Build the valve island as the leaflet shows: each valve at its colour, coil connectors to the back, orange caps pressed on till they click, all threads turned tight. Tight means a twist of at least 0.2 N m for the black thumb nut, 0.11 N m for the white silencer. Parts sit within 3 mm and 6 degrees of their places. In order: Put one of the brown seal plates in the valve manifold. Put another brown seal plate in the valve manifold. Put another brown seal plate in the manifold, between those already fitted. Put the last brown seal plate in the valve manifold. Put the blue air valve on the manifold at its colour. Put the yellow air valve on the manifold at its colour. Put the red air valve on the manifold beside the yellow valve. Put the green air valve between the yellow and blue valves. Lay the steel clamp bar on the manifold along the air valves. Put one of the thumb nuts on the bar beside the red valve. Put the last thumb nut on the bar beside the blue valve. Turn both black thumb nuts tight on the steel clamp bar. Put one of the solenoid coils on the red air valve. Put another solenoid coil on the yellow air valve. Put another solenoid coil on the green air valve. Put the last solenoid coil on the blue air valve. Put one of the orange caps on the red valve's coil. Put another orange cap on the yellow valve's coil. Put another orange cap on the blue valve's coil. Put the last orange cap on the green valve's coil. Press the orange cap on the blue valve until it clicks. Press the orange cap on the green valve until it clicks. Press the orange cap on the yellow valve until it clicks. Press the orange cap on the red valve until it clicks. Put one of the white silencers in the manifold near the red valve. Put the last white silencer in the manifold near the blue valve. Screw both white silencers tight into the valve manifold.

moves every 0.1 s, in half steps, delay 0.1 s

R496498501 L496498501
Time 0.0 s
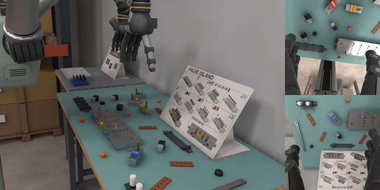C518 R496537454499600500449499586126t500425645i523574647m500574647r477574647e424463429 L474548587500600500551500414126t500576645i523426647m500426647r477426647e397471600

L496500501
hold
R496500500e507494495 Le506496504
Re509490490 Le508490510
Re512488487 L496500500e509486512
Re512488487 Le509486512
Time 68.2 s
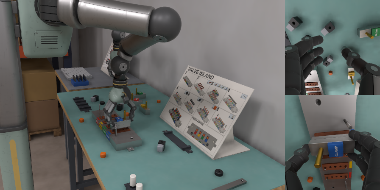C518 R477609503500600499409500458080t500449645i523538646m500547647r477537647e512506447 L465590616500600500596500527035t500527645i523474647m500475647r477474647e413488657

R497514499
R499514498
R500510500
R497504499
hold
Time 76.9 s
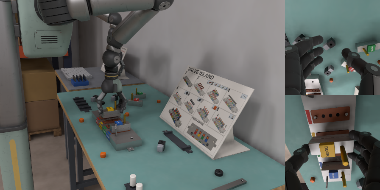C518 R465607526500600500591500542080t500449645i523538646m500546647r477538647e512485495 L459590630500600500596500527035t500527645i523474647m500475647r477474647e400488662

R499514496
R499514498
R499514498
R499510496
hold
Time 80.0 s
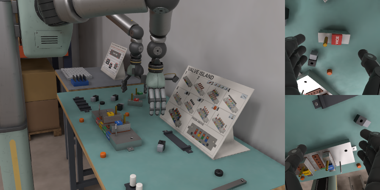C518 R514591503500600500512500401102t500439645i523559647m500559647r477558647e509486437 L491605599500600500598500479102t500560645i523442647m500441646r477441647e441496639

R538490481500546500500
R518494491499524498500
hold
hold
hold
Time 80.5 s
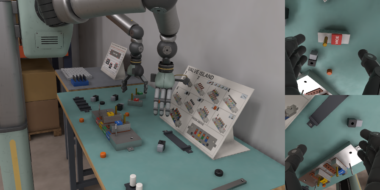C518 R521590499500600500482500402102t500439645i523559647m500559647r477558647e507486433 L491605599500600500598500479102t500560645i523442647m500441646r477441647e441496639

hold
R496498501
R495498504 L496500501
hold
hold
hold
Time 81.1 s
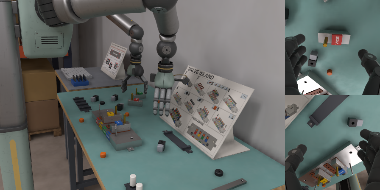C518 R521590499500600500483500402102t500439645i523559647m500559647r477558647e507486434 L491605599500600500598500479102t500560645i523442647m500441646r477441647e441496639

L501516502
L503536503500498500500
L503554503500496500500
L503562501
L501552502
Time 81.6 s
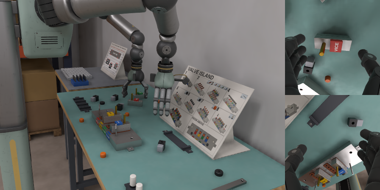C518 R521590499500600500483500402102t500439645i523559647m500559647r477558647e507486434 L492614599500600500598500480102t500560645i523442647m500441646r477441647e442501637

L498536501
L496516500
hold
hold
hold
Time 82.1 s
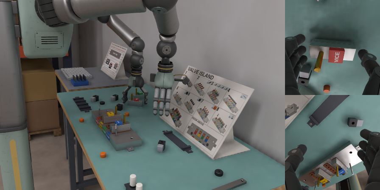C518 R521590499500600500483500402102t500439645i523559647m500559647r477558647e507486434 L492621599500600500598500480102t500560645i523442647m500441646r477441647e443506636

Lt500498500m500503500r500502500
Lt500494500i500504499m500506500r500505500
Lt500491500i500507499m500509500r500508500
Lt500489500i500510500m500511501r500510500
Li500510500m500506500r500511500
L498500501t500494500i500505500m500505500r500505500
Lt500505500i500500499m500501500r500501500
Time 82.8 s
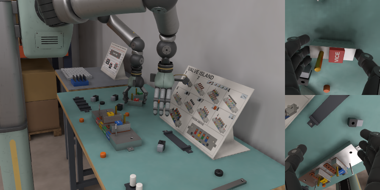C518 R521590499500600500483500402102t500439645i523559647m500559647r477558647e507486434 L492621599500600500598500480082t500551645i523452647m500451647r477452647e443506636

Lt500496500i500503500m500506500r500504500
Lt500484500i500509500m500511500r500509500
Lt500474498i500514500m500515500r500514500
L497496499t500477498r500510500
L496480500t500478497i500511499m500521499r500510499
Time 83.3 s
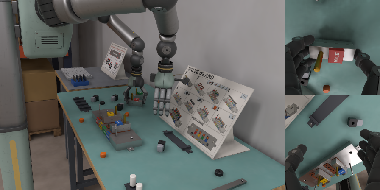C518 R521590499500600500483500402102t500439645i523559647m500559647r477558647e507486434 L492621599500600500598500480079t500547646i523461646m500450646r477462647e443507636

L494460496500504500500t500486498i500506499m500522499r500506499
L485448478500526500500t500493499i500501500m500520499r500501499
L474448457500552500500t500496499i500496500m500519499r500496500
L464464437500574500500t500498500i500495501m500517500r500495501e518462480
L459480424500588500500t500498500i500495501m500515500r500495501e527468470
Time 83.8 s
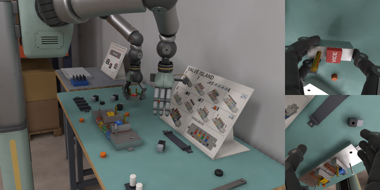C518 R521590500500600500483500402102t500439645i523559647m500559647r477558647e507486434 L489612594500600500592500461079t500545645i523469646m500449646r477469646e443500636

L457488418500594500500t500498500i500496501m500513500e532474461
L455490419500596500500i500497500m500511500r500497500
L455488419498594501500t500497500
L452490418499594503500i500498500r500498500
L455488421500592500500t500497500m500509500
